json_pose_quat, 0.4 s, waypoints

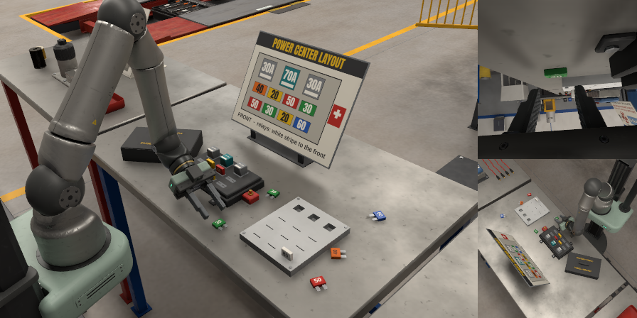R 323 -178 39, -21 -84 -50, 97 -24 0, 41. Base. Camera -341 -796 767, 66 52 -54, 59 -80 -5
{"arm": {"position": [0.323, -0.178, 0.039], "rotation": [0.309, 0.683, 0.531, -0.395], "gripper": 0.041}, "base": [0.000, 0.000, 0.000]}

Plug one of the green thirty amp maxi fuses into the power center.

{"arm": {"position": [0.319, -0.191, 0.015], "rotation": [0.306, 0.682, 0.533, -0.395]}}
